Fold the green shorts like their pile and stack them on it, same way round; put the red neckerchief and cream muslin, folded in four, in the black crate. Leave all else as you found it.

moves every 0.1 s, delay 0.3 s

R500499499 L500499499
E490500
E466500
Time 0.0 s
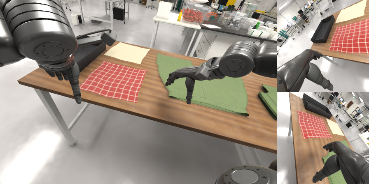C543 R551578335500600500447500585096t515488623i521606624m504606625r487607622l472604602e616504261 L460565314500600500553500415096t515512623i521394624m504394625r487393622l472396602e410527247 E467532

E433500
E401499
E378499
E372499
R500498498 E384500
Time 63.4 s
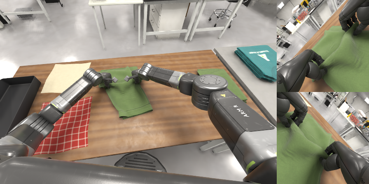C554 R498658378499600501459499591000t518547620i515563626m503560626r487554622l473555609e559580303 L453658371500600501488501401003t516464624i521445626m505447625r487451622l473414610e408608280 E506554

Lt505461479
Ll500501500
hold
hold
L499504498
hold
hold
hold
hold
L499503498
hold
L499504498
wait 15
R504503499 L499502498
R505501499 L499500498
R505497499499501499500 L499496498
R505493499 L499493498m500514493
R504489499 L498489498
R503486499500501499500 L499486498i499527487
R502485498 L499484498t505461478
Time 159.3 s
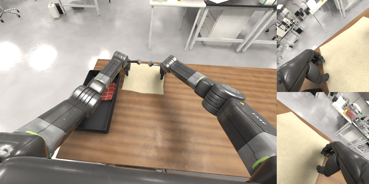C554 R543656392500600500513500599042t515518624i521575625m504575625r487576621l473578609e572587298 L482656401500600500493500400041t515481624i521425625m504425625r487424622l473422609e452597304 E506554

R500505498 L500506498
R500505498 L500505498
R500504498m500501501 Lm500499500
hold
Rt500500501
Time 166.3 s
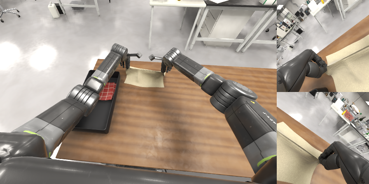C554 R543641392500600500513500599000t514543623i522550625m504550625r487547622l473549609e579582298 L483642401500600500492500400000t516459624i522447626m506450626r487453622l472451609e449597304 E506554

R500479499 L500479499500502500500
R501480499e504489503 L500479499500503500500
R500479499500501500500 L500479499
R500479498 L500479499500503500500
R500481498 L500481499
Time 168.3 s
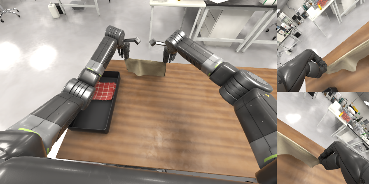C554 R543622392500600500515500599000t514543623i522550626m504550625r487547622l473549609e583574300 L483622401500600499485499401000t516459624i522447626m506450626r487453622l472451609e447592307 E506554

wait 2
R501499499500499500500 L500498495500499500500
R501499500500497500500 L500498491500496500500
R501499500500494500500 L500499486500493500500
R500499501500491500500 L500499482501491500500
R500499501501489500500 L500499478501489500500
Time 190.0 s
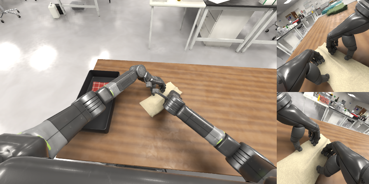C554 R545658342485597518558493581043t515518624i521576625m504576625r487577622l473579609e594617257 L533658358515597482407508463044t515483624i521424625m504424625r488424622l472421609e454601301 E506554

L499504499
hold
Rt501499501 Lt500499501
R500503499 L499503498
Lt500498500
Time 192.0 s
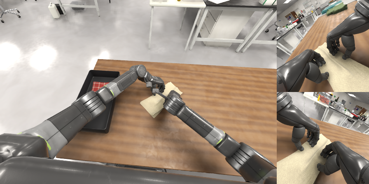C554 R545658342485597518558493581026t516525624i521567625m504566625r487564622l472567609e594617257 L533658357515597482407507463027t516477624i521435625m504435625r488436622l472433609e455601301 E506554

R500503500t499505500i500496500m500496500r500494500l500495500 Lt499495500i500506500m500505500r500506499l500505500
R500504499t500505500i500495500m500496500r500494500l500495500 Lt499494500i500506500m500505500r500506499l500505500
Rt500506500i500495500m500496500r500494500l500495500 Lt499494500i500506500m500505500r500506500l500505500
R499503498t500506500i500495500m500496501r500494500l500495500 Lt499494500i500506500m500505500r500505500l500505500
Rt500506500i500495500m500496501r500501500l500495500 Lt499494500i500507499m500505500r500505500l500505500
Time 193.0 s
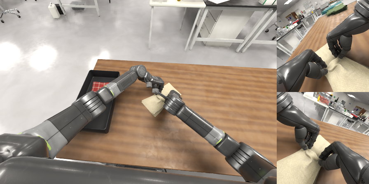C554 R545658342486597519558493581001t515537625i521554626m504553625r488552621l472551609e594617257 L534658357516597482407508464001t515466626i521450625m504449626r488452622l472449610e455602301 E506554

Rt503535483i498480491m501489495r500497499 Lt506455475i497526487m501513493
R500503498t505545474i497474487m501486494r501496498
hold
R499503499r500498499
hold
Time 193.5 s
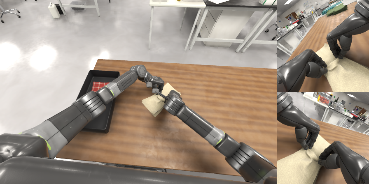C554 R545658342485597519558493581000t516538626i521553626m504553625r488552621l472549609e594617257 L534658357516597482407508464000t516464625i521450626m503450625r488453622l472451609e455602301 E506554

hold
Rm498487493
hold
R500504499
Rt505545474
hold
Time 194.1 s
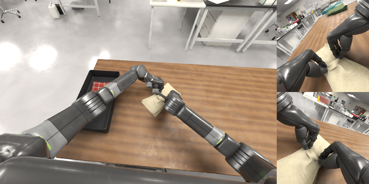C554 R545658342485597519558493581000t516538626i522553626m503552625r488549619l472549609e594617257 L534658357516597482407508463000t516464626i521450625m507450626r488453622l472451609e455602301 E506554

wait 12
R501501498 L497502500
R502498498 L496499500
R502494498 L496495500500500502500
R502489497500501500500 L496490501500501502500
R501485497500501500500 L497484501
R501483497i496472487m503490495 L497481502
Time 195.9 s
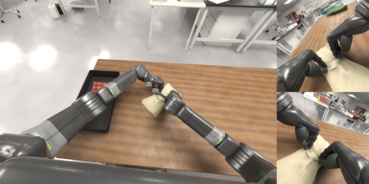C554 R545658341485597518558493581000t516538626i522553626m502551625r488548619l472549609e594617257 L534658357515597482407508463000t516464626i521450626m507450626r488453622l472451609e454601301 E506554

R502481497499501499500 L496480502
R502481497 L496480503500501501500
R502481498i496471486 L496481502
R502482497 L497481503501500501500
R502483497 L496482503
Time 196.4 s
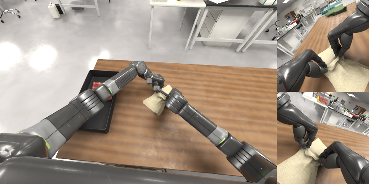C554 R546650341486597518559494581000t517541625i522555627m503548624r488548619l472549609e595616258 L533650357514597481407506464000t516463625i521450626m507450626r488453622l472451609e452599303 E506554

R501485497t504542475e504495506 L496484503
R502489497499500499500 L495487502
R502492497 L495490503
L496494503
hold
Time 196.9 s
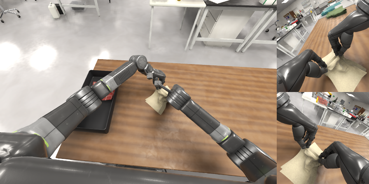C554 R546642340486597518559494581000t517542625i522555627m503548624r488548619l472549609e596614260 L533643357513597481407506465000t516463625i521449626m508450626r488453622l472451609e450597304 E506554

Lt505456475
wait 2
R501497499 L497495502
R500493500500500500500 L498492501501499499500
R499489500501501500500 L499488501500499498500
R498485500502501500500 L499484500499500498500
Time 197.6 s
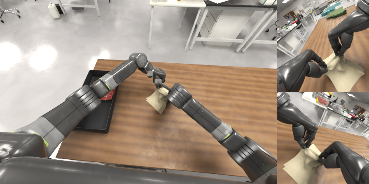C554 R546641340486597518559494581000t517542625i522555627m503548624r488548619l472549609e596614261 L533641357513597481406506465000t516463625i521449626m508450626r488453622l472451609e450597304 E506554

R498481500 L500479500
R499478500502500500500 L499477500500500499500
R500477499 L499476500500500499500
R500476499 L499476499
R499476499499500500500 L499476499
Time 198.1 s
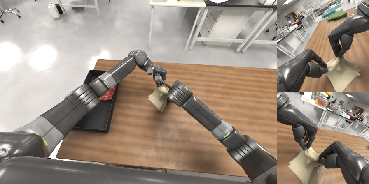C554 R546634341486597520560493580000t517542625i522555627m503548624r488548619l472549609e596613263 L533634357515597480407507464000t516463625i521449626m508450626r488453622l472451609e449595305 E506554

R499476499499499500500 L499476499501500501500
R499477500499498500500e501491513 L498477499501499501500
R499478500499497500500e502490512 L498478499500497501500
R497478501499496499500 L496478499500496500500
R495478501500495499500 L494477499500495500500
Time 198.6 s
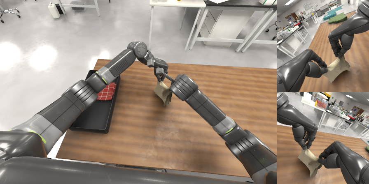C554 R546624341485597520559492580000t517542625i522555627m503548624r488548619l472549609e595611266 L533624357515597481407508464000t516463625i521449626m508450626r488453622l472451609e448593307 E506554

R493479501500495500500 L490479500500495500500e488493504
R492479502500494500500 L488479500500494500500
R491480503500493500500 L487480500500494500500
R490480504501493500500 L485480500500493500500
R490482503500494500500 L486482499500494500500
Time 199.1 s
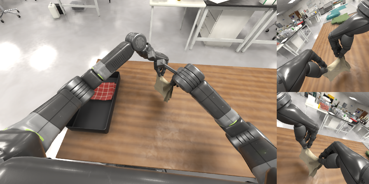C554 R544613342484597518553493585000t517542625i522555627m503548624r488548619l472549609e595606273 L530613358516597482410507457000t516463625i521449626m508450626r488453622l472451609e443589309 E506554

R491484503500495500500 L487485499500495500500
R492488502500496500500 L490488500500496500500
R494491502 L492491500
R497495500500499500500 L496495499500499500500
L498497499
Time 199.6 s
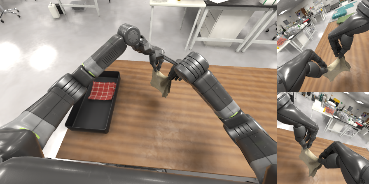C554 R539604344483597516544493590000t517542625i522555627m503548624r488548619l472549609e592603279 L524604358518597484415507448000t516463625i521449626m508450626r488453622l472451609e437587310 E506554

hold
hold
hold
hold
B499501502
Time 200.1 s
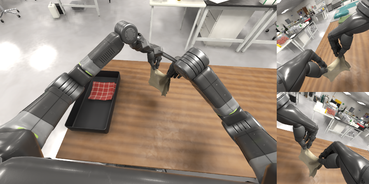C554 R538603344482597516542493590000t517542625i522555627m503548624r488548619l472549609e592602280 L523603358518597484416507447000t516463625i521449626m508450626r488453622l472451609e436587310 E506554

B491508510
B479518523
B467528535
B462532541
B462531540
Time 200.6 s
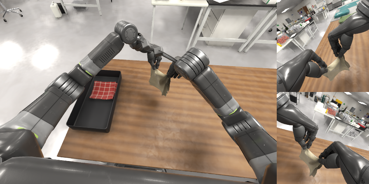C555 R537603343482597515543494590000t517542625i522555627m503548624r488548619l472549609e589602277 L522603357517597484416506447000t516463625i521449626m508450626r488453622l472451609e433587307 E506554

B470525532
B481516520
hold
hold
hold
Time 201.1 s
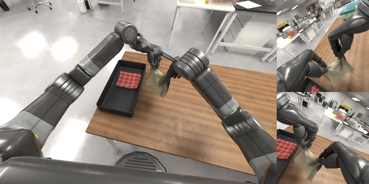C554 R539602345483597517542492590000t517542625i522555627m503548624r488548619l472549609e596602282 L524602359519597485416508447000t516463625i521449626m508450626r488453622l472451609e441587313 E506554

hold
hold
hold
hold
R501500500
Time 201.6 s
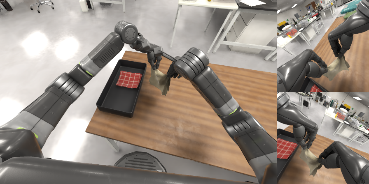C555 R538603344482597516542493590000t517542625i522555627m503548624r488548619l472549609e591602279 L523603358518597484416507447000t516463625i521449626m508450626r488453622l472451609e435587309 E506554

hold
hold
hold
hold
hold
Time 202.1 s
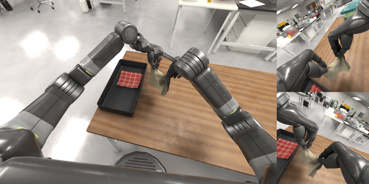C554 R538603344482597516542493590000t517542625i522555627m503548624r488548619l472549609e592602279 L523603358518597484416507447000t516463625i521449626m508450626r488453622l472451609e436587309 E506554

R496498499500499500500 L495498498500499500500
R492497499499498500500 L491497497499498501500
R486495498499496501500 L484496496499497501500
R482494497498494501500 L479494495498496501500
R477494496498493502500 L473494493498495502500
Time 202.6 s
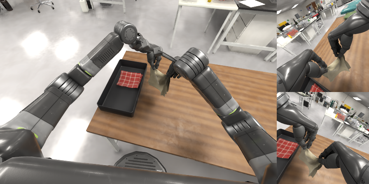C554 R537602344482597516542493591000t517542625i522555627m503548624r488548619l472549609e591602280 L522602358518597484416507446000t516463625i521449626m508450626r488453622l472451609e436587310 E506554

R474494496497492502500 L471493492497495502500
R473494496497492502500 L469494492497495502500
R473494496498492502500 L469494492497494502500
R473495495498492502500 L470495491497494502500
R473495495497491502500e486495509 L471496491497494502500
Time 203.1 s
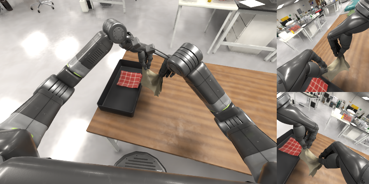C554 R526600343478597509531498595000t517542625i522555627m503548624r488548619l472549609e584601285 L509600355517597482421502439000t516463625i521449626m508450626r488453622l472451609e425587307 E506554

R474496494497492502500e491491511 L471497490497495502500
R474497495497492502500e495487512 L471497490497494502500
R474499494497492501500e497486512 L471498489497494503500
R474498494497492501500e496484512 L471498489497494503500
R474499493497492501500e496484512 L471500489497495502500
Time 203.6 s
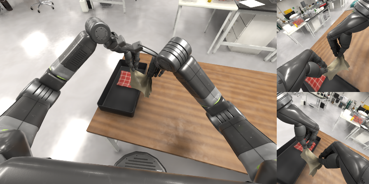C554 R512598340474597501517504598000t517542625i522555627m503548624r488548619l472549609e579598289 L494598350516596479428497431000t516463625i521449626m507450626r488453622l472451609e414587302 E506554

R474499493497492501500e495484512 L471499488497495502500
R474500492496492501500e494484512 L472500488497495502500
R474500492496492501500e493483511 L472500488497494502500
R473501492496492501500e493483511 L472501487496494502500
R474501492497492501500e492483510 L472501486496494502500
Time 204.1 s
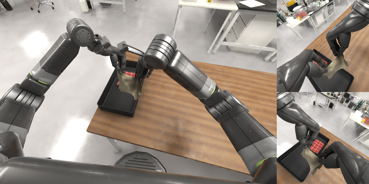C554 R499598337473596492503509599000t517542625i522555627m503548624r488548619l472549609e576590296 L480599345515596476435491425000t516463625i521449626m507450626r488453622l472451609e402586295 E506554

R477501492497493501500e493484510 L475501487497495502500
R480501492497494501500e494484509 L478501489497496502500
R485501494497495501500e495489506 L484501491498497501500
R490501495498496501500 L489500493498498501500
R496500497
